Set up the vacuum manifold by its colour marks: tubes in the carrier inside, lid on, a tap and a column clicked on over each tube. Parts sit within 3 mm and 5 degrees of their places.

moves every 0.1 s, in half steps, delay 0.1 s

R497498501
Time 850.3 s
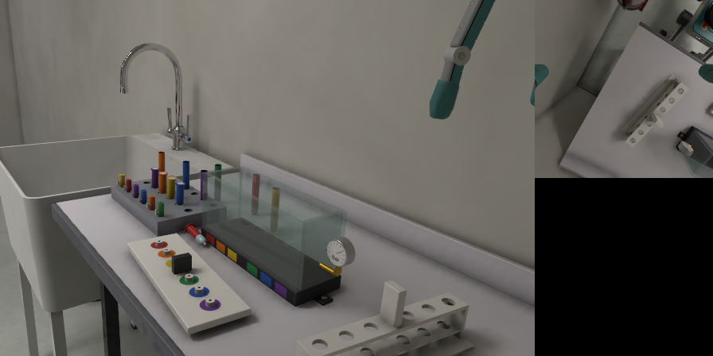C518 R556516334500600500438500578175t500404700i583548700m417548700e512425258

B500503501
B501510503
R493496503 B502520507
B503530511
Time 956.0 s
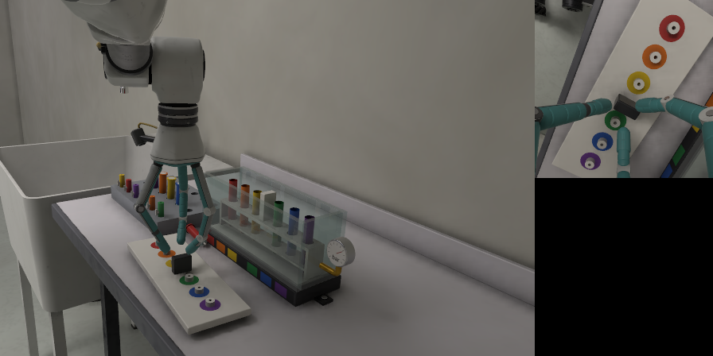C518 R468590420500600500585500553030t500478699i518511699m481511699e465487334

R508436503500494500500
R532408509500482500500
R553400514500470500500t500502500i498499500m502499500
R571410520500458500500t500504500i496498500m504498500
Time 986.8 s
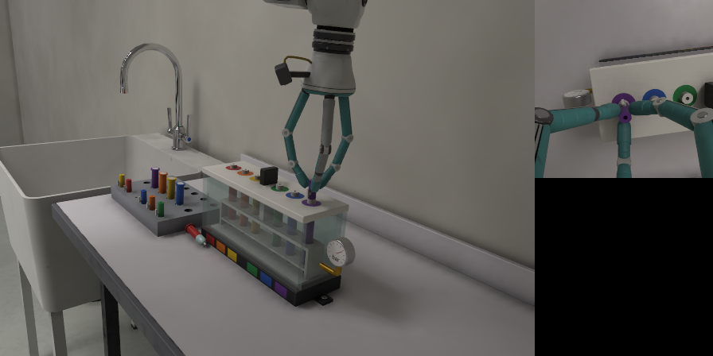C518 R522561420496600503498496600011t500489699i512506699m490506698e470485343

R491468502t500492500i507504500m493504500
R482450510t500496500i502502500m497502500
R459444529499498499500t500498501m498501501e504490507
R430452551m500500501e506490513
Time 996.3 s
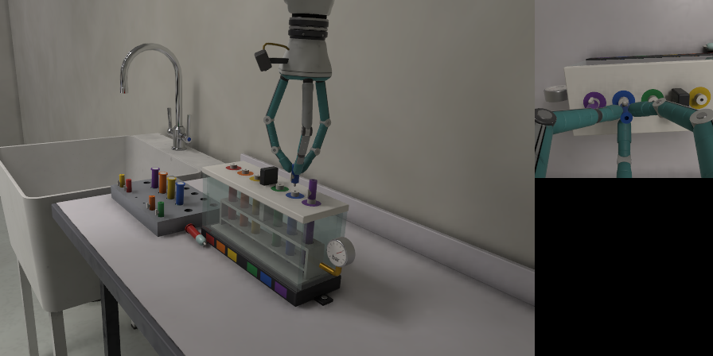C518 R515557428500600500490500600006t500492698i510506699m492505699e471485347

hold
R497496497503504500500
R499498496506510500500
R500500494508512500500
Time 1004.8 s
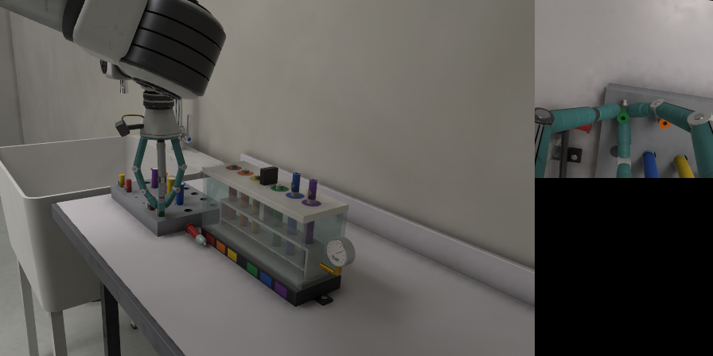C518 R449593471500600500471500596008t500489699i509505699m491506699e472510383

R500438497i484490493
R513406491m516490493e515452478
R527388482i485489493e517440468
R544382471500498500500
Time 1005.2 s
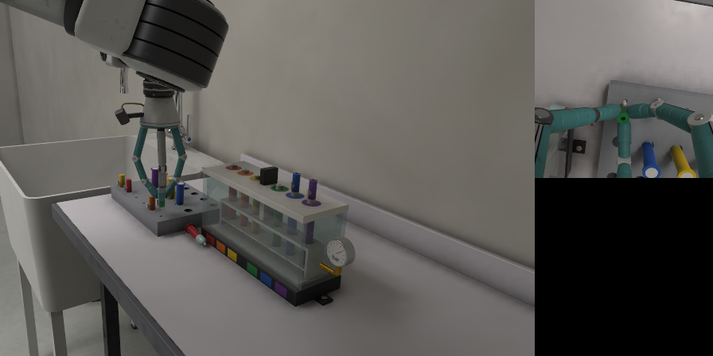C518 R450585470500600500471500596007t500490698i507505698m491506698e473507382

R559384464
R572394457
R581402452
R588414446
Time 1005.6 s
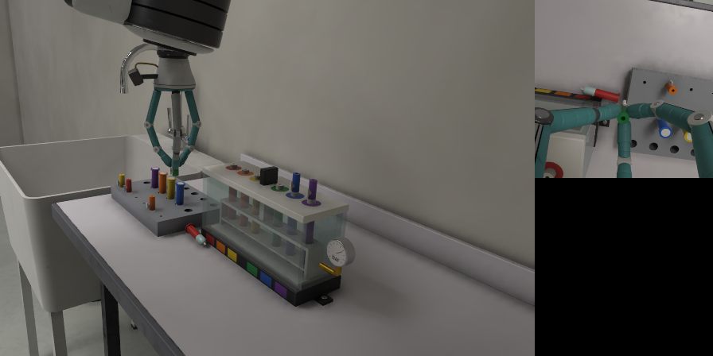C518 R459567465500600501471500596007t500490698i508505698m492505698e476496375

R594422443500500500500m515489494
R600430441
R604440439
R607450437
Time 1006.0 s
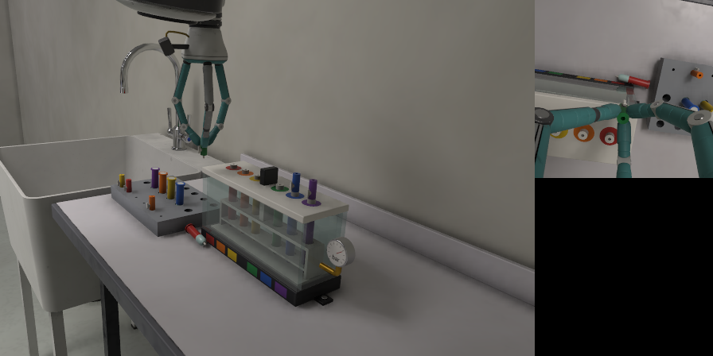C518 R475553456500600501471499596007t500490698i508505698m491505698e476489364

R610462434
R612476433
R610492434e490482458
R595518442
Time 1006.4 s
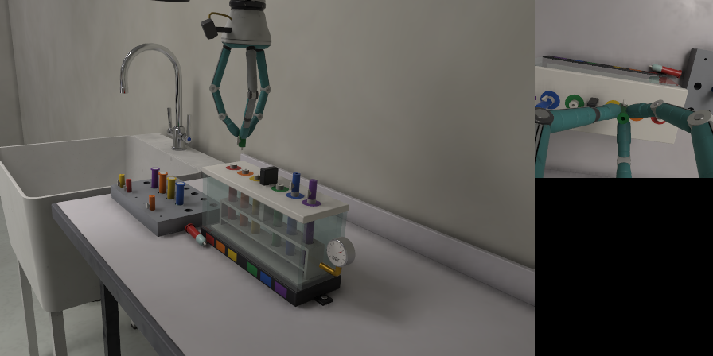C518 R494547445500600501471499596007t500490698i508505698m491505699e474485356

R576540453
R546554470
R521554484i486488493m515489493
R503536495
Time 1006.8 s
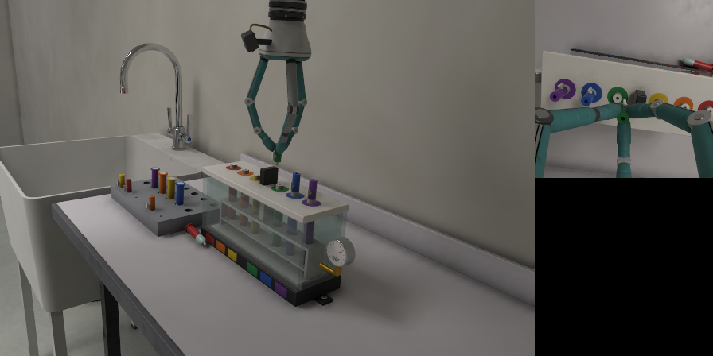C518 R508552437499600501471499596007t500490698i508505698m491505699e473485352

hold
hold
hold
R497498500
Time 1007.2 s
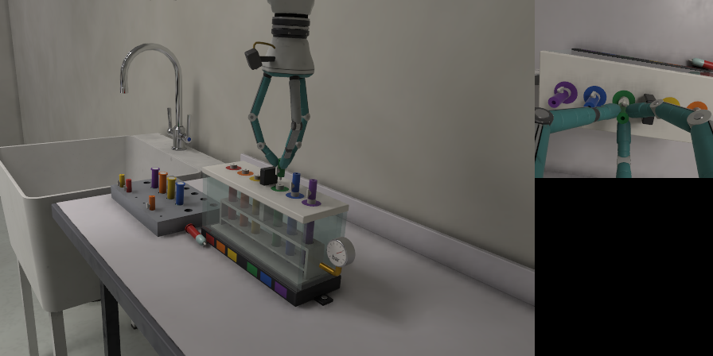C518 R509557436500600500471500596007t500489698i508504698m491505699e473486351

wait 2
R496498501500500497500
R494502503500502497500
R493506501500502497500
R494512500
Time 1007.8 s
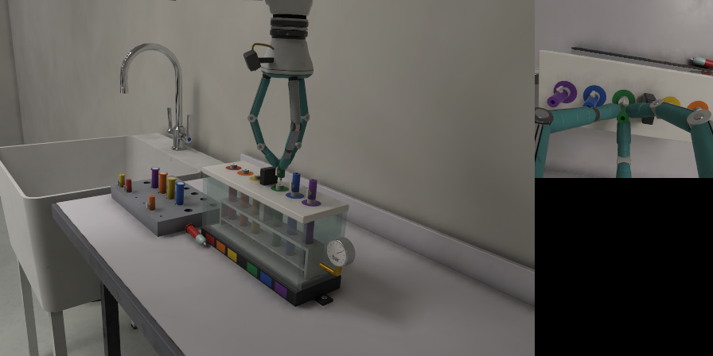C518 R509557436501600501471500596007t500489698i508504698m491505699e473486351

R497514500
R497514500
hold
R497504500
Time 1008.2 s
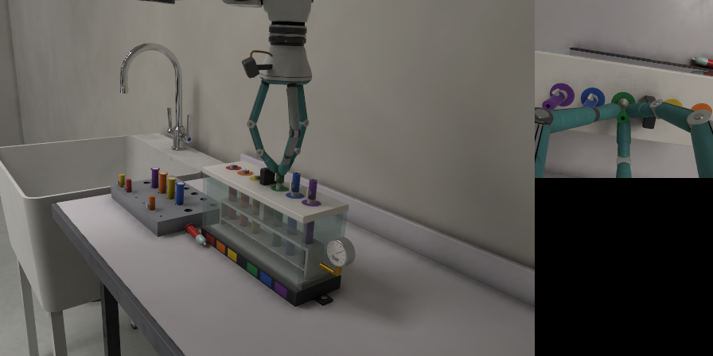C518 R509560437501600500471500596007t500489698i508504698m491505699e473486351

hold
Rm514488492
hold
hold
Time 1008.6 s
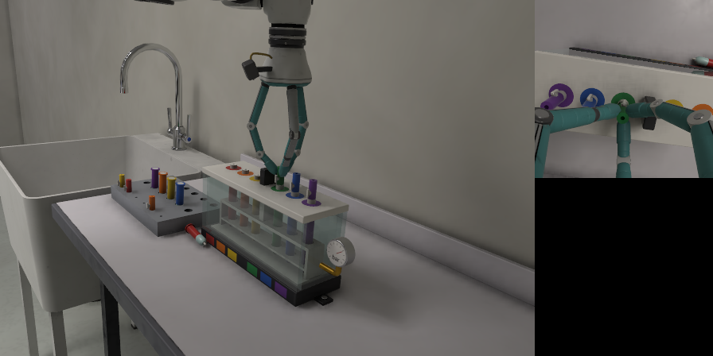C518 R509561437501600501471500596007t500489698i508504698m492504698e473487351

hold
R496498501497500500500
R496502501496498498500
R496508501
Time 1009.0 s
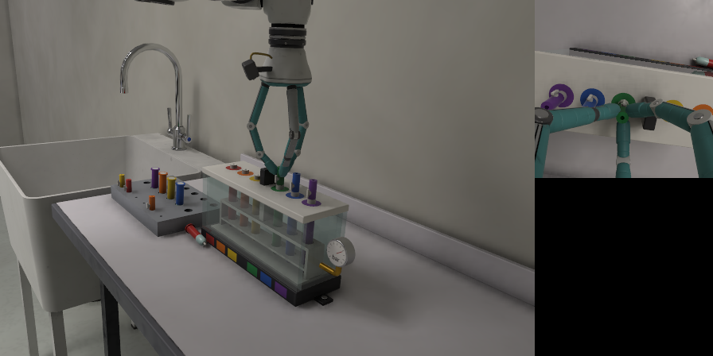C518 R509561436501600500471501596007t500489698i508504698m492504698e473487351

R497516500
R496522498m513489494
R497528500
R497530500
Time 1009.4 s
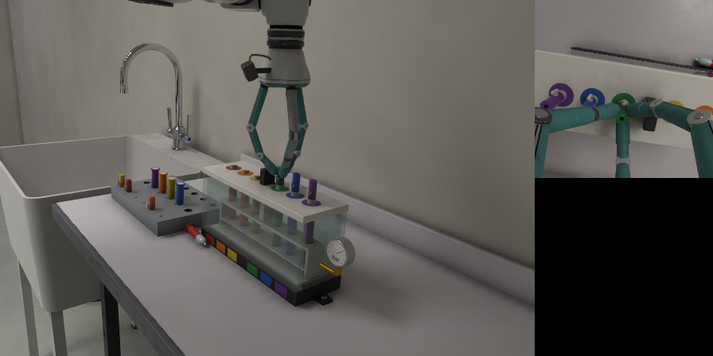C518 R509561437503600499471502596007t500489698i508504698m491503697e473487352

Ri483491493m516492494
R497514500
R497502500
R497494500
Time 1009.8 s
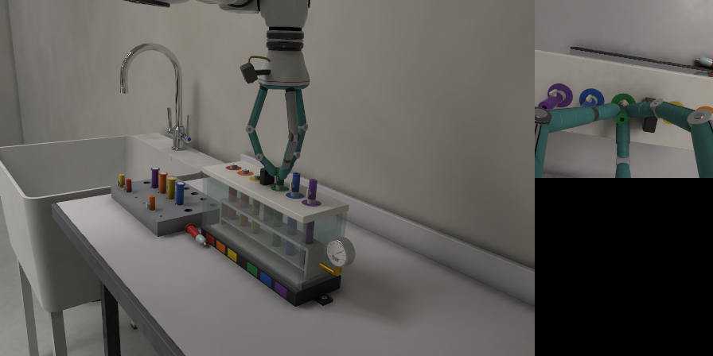C518 R509562437503600499471502596007t500488698i508504698m492504697e473487352

R496492498
R496490498
hold
hold
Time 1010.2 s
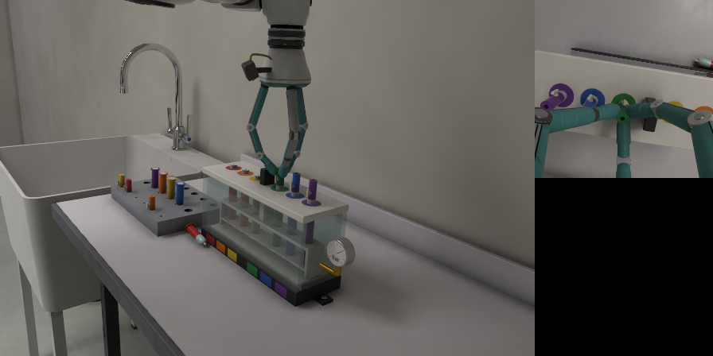C518 R509561436502600499471502596007t500489698i508505698m491505698e473487352

R496492501
R496490501
hold
Rt500512496m517490493
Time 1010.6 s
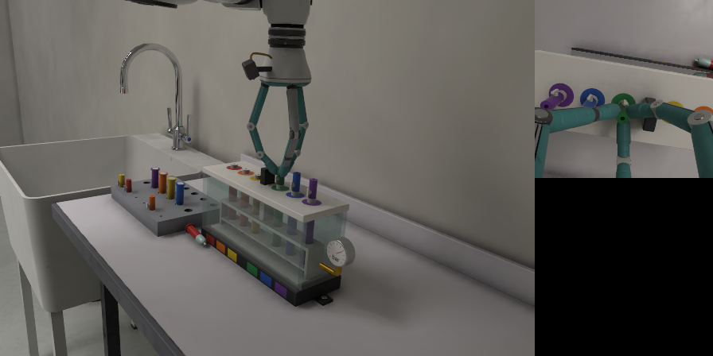C518 R509561437502600499471502596007t500489698i507505698m491505698e473487352

hold
hold
R497498500t500506498i492495497m509495497
R496500498t500501500i500501500m500501500
Rt500499500i501501500m499501500
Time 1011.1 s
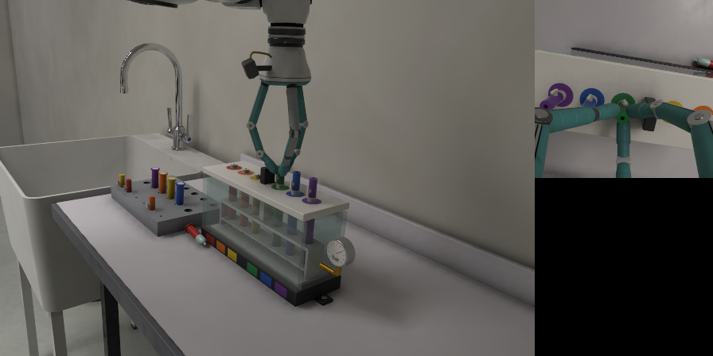C518 R509560437502600499471502596007t500489698i508505698m491504698e473487352

Rt500499500i501501500m499501500
R497494500t500498499i501500499m499501499
R496488501t500497500i502501500m498501500
R493472504500502500500t500493500i507504500m494504500
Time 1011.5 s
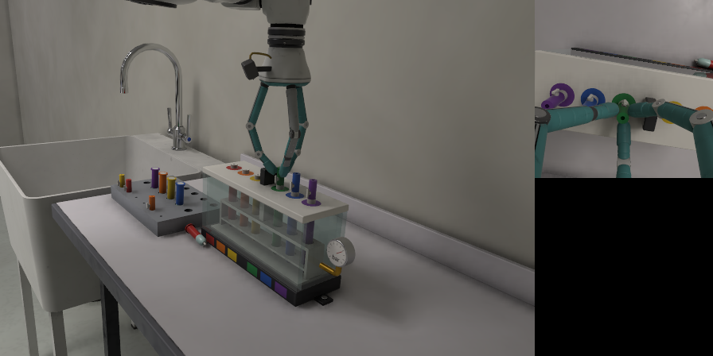C518 R509560437502600499471502596012t500486698i510506698m489506698e473487352

R482458510t500498501i504502501m497502501
R460458530500506500500m498501501
R435466550500510500500t500501501i500500501
R412480570500516500500
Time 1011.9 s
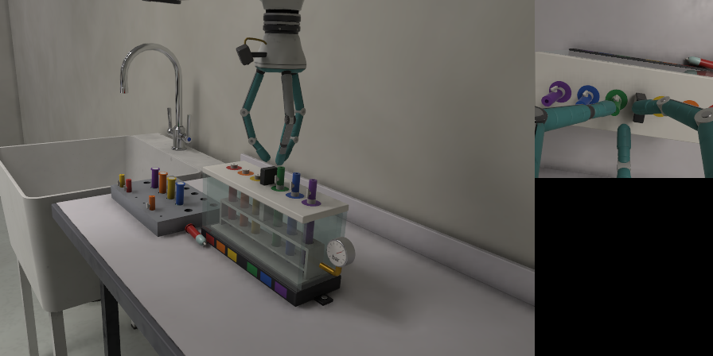C518 R506555439502600499473502596021t500483699i514509699m485509699e473486353

R399490582500518500500e513510553
R393500587501518501500e512512559
R390508587501518501500
R392514586501518501500
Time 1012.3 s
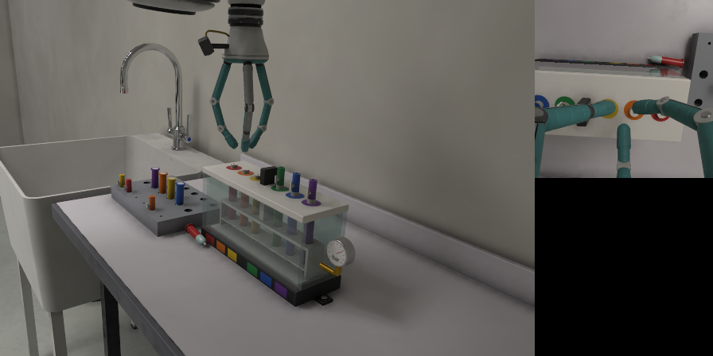C518 R490554453502600499482501598021t500483699i515509700m485508699e475488362

R392516586501518501500
R392518586501518501500
R392522586501518501500
R392524586500518500500e496526592
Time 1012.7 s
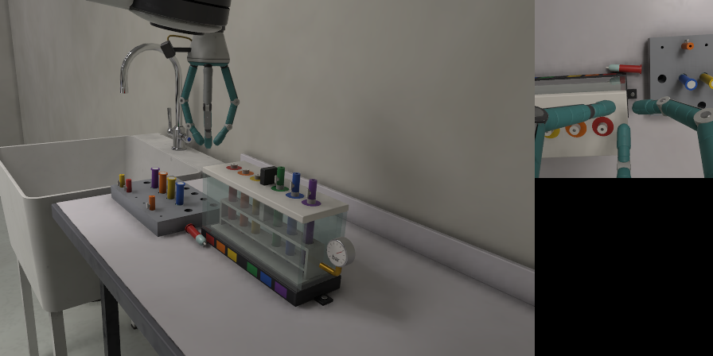C518 R472557467501600499493501600021t500483699i515509700m485508699e477492375

R395526586500518500500
R393528585501518501500
R393530585501518501500
R395534583503518500500
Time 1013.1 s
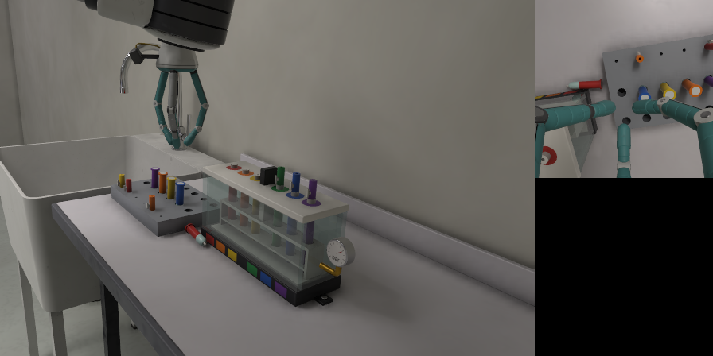C518 R455562482501600499503501600021t500483699i515509700m485508699e475497392

R395534583503518500500
R396538585503518500500
R396542582501518501500e459532595
R398548581500516500500
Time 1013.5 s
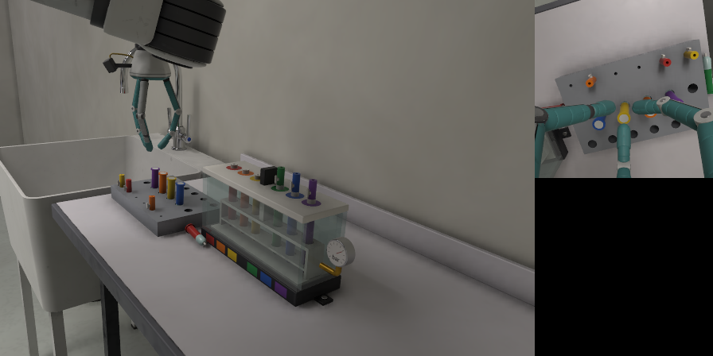C518 R437568496500600500514500599021t500483699i515509700m485508699e470503409

R402552579501516499500
R407560573503516500500
R417566566503514500500
R438564547501510501500
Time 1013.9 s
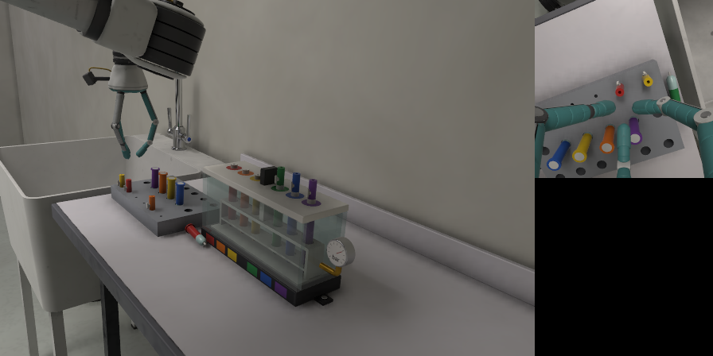C518 R422578509500600499523501597021t500483699i515509700m485508699e461509425

R460556530
R479536513501504499500
hold
hold
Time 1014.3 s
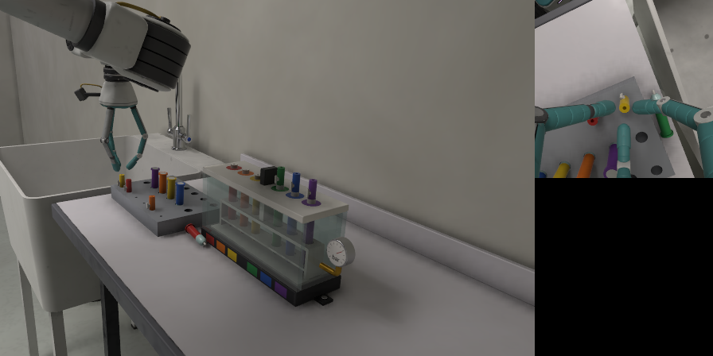C518 R415587514500600499527501596021t500483699i515509700m485508699e455515432

hold
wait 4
R497500500
hold
hold
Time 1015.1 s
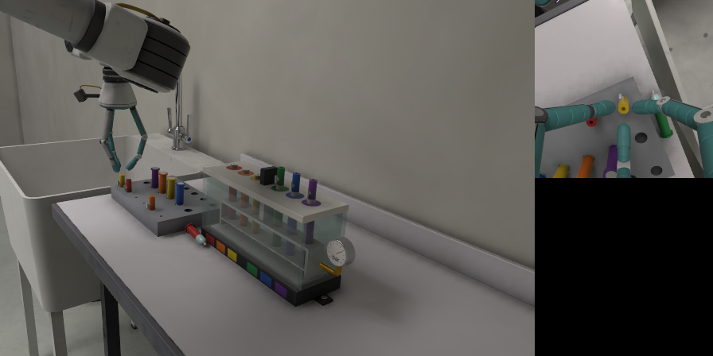C518 R415587514500600500527500596021t500483699i515509700m485508699e455515431

R499504499
R499512499
R499522499
R496526498
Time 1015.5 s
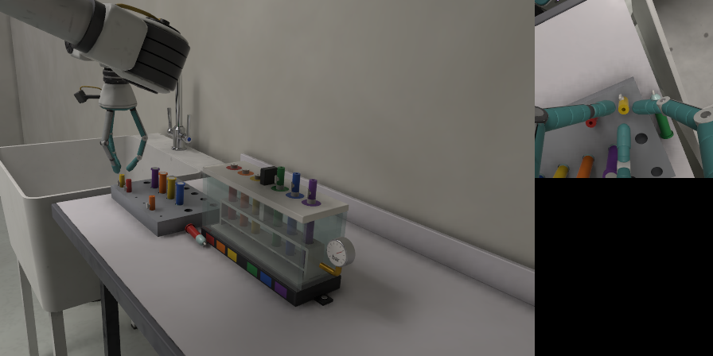C518 R415588514500600500527500596021t500483699i515509700m485508699e454516431

R496526498
R497522500
R497514500
hold
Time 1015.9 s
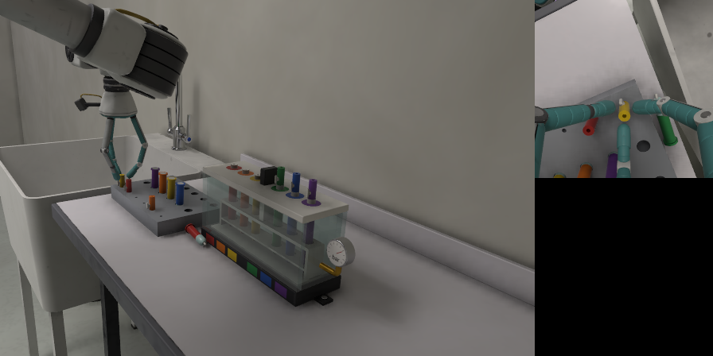C518 R415592514500600500527500596021t500483699i515509700m485508699e454518431

hold
Rt500503500i497498500m502499500
Rt500505500i495497500m504498500
Rt500505500i495497500m504498500
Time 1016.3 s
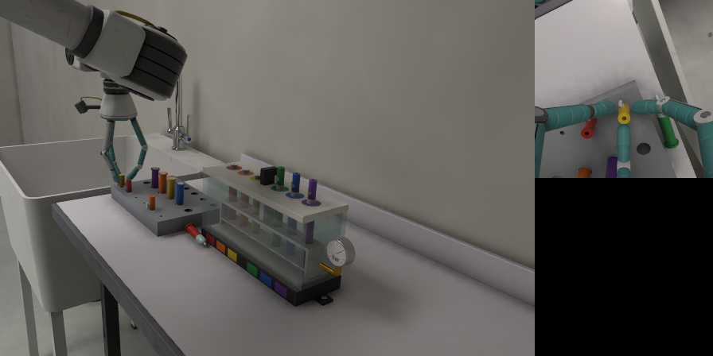C518 R415593514500600500527500596020t500483699i514509700m486508699e453518431

Rt500505500i496497500m504498500
Rt500502499i497498499m503498499
Rt500507497i490494496m509494496
Rt500512495i483490492m516490493
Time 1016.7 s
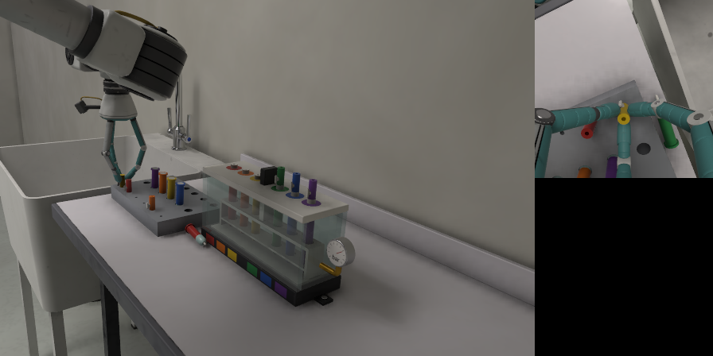C518 R415593514500600500527500596010t500489700i510506700m489506700e453518431

Rt500514495i481489492m519490492
R499494499i483490492
R499470499
R503444495e517470495
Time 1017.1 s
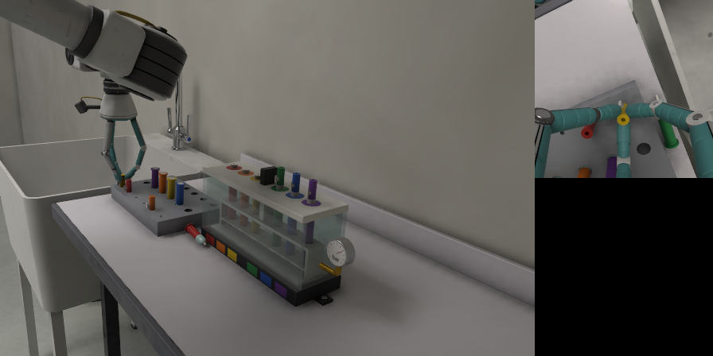C518 R415593514500600500527500596007t500490698i508504699m490506699e453518431

R522420480m518489492
R545412463
R568414444
R582420435
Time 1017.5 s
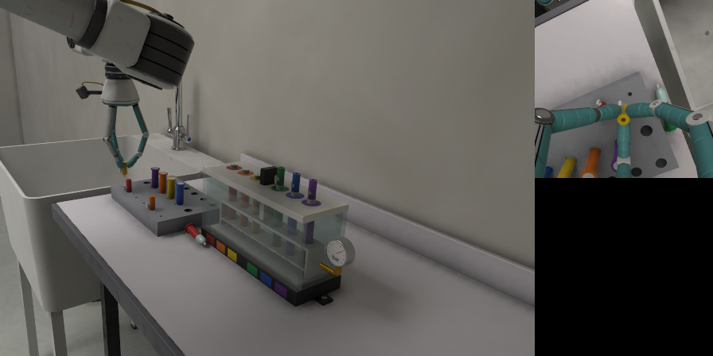C518 R419583511501600500527500596007t500490698i508504699m490505699e458513428

R589430429
R592438426
R595444423
R597448422e544460399
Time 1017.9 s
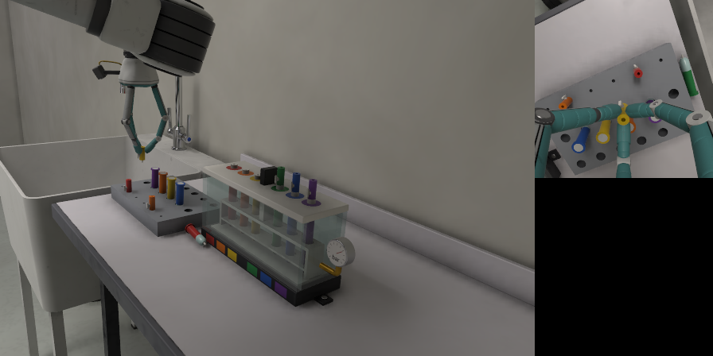C518 R433571500500600501527499596007t500490698i508504699m490505699e467506415

R597452419i483492493e538458399
R600454419
R600458419
R600462419499500501500
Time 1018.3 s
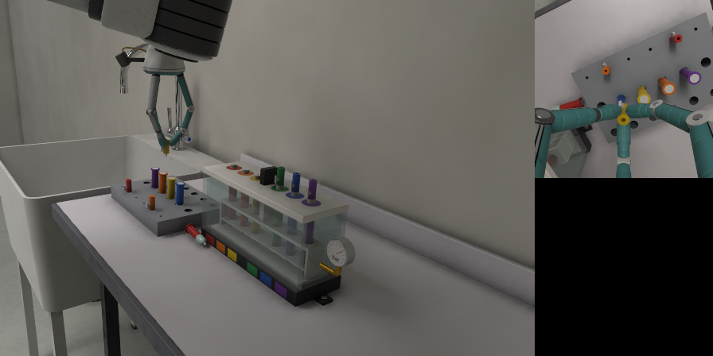C518 R450563487500600501527499596007t500490698i507505699m490505699e474500399

R600462419
R601466418
R601468418
R603472417
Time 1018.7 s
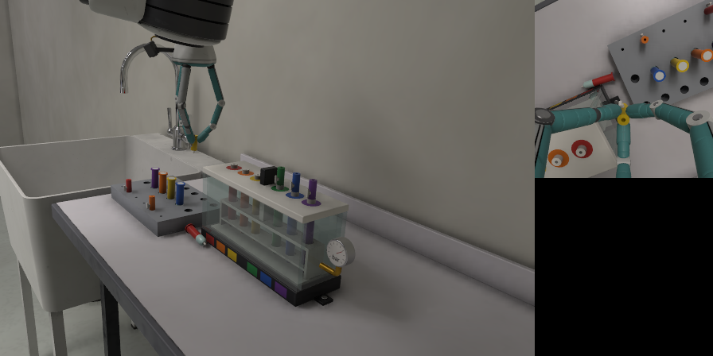C518 R468557474499600501527500596007t500491698i507505699m490505699e476495383

R603476417t500512496i483491492m519490491
R603482417e495472419
R600492419
R591502427
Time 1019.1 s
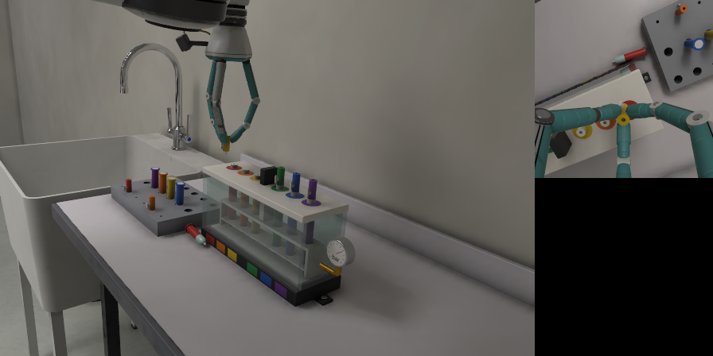C518 R485553460499600500527500596007t500490698i507505699m490505699e476491369

R568516444
R543526464
R519522483500500497500
hold
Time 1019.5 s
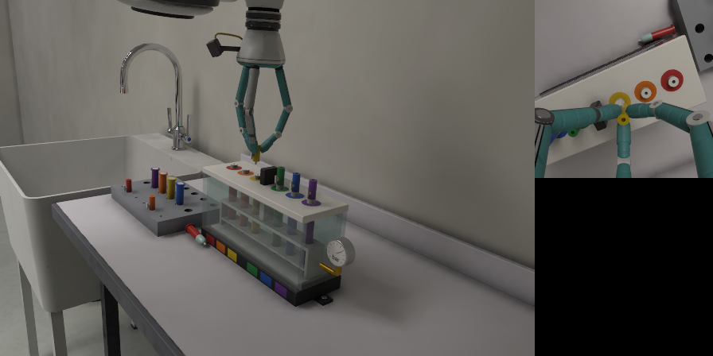C518 R499555450499600500527500596007t500490698i507505699m490505699e475489361

hold
hold
hold
R494498500501496499500
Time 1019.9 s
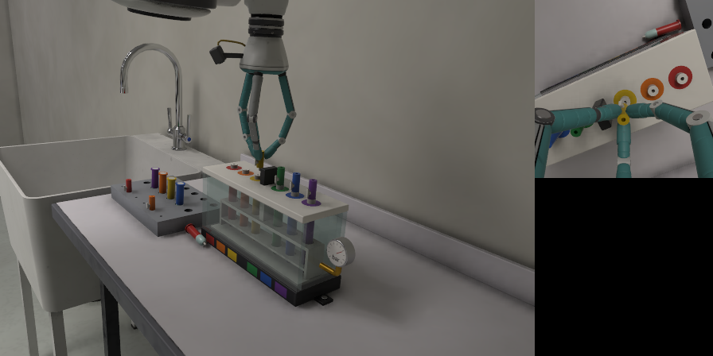C518 R500557449500600500527500596007t500490698i507505699m490505699e475489360

R493498501502490496500
R491500502502490496500
R493500501502492496500
R493504501
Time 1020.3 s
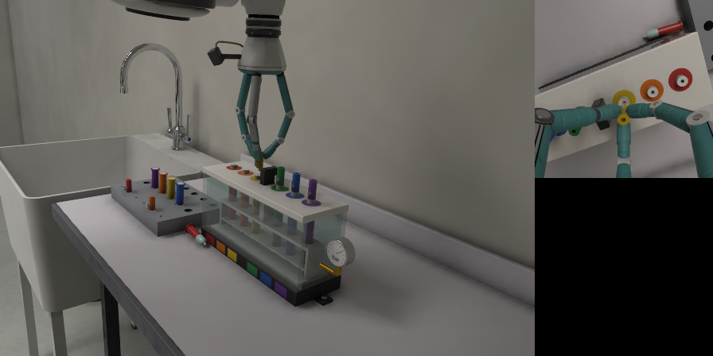C518 R499557449502600501523498597007t500490698i507505699m490505699e475489359

R494506500
R496510498500498500500
R497510500
R497510500
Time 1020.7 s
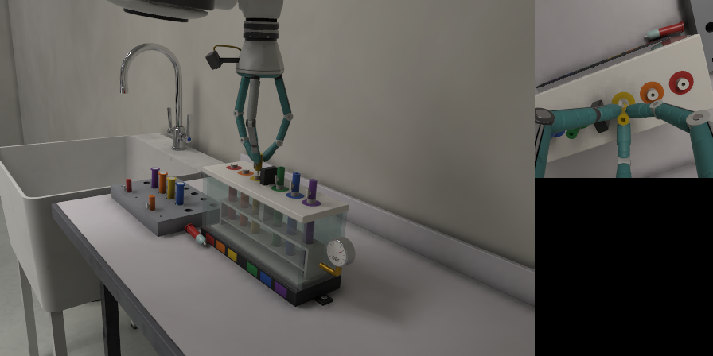C518 R499559449502600502522498598007t500490698i507505699m490505699e475490359

R497510500
hold
hold
hold
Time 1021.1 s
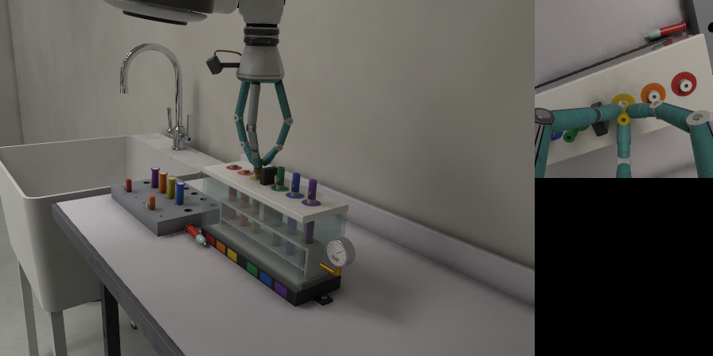C518 R499561449502600502521498598006t500490698i507505699m490505699e474490359

R497502500
R497504500
R497510500
R496518501
R497524500
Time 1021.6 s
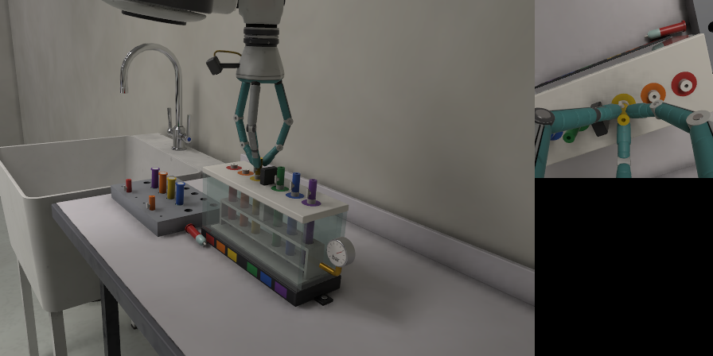C518 R499561449502600502521498598006t500490698i507505699m491505698e474490359

R496530498
R497532500t500513495i483490492m518490493
hold
R497516500
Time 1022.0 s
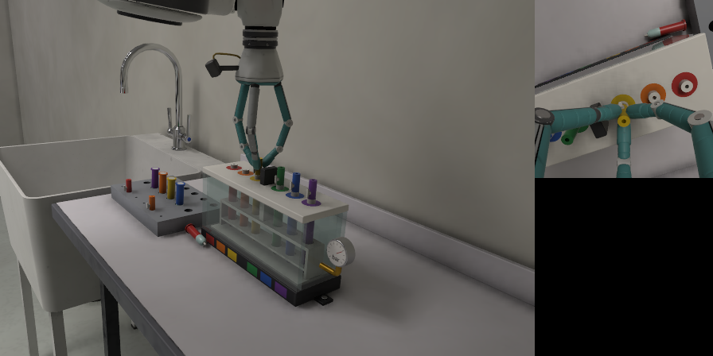C518 R499562449503600502521497598006t500490698i507505698m491505698e474491359

R497504500
R497496500
R496492498
R496492498
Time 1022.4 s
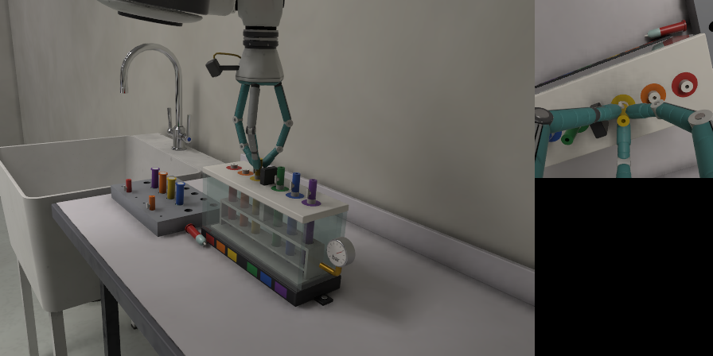C518 R499562449503600502521498598007t500490698i507505697m490505698e474491359

R496492498
hold
R497492500
hold
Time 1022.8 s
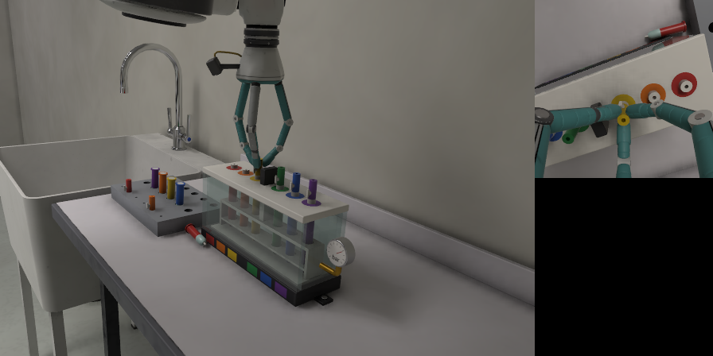C518 R499561449502600501521498598007t500490698i507505698m490505698e474491359

hold
hold
R494496500t500509497i487492495m514492494
R494498500t500503499i496497498m505497498
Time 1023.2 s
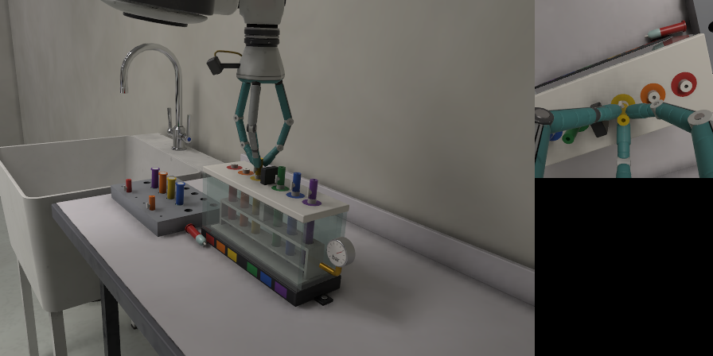C518 R499561449502600502521498598007t500490698i507505698m490505698e474490359

Rt500499500i501500500m500501500
Ri501501500m499501500
R497494500t500499500i501501500m499501500
R496488501t500498500i502501500m498501500
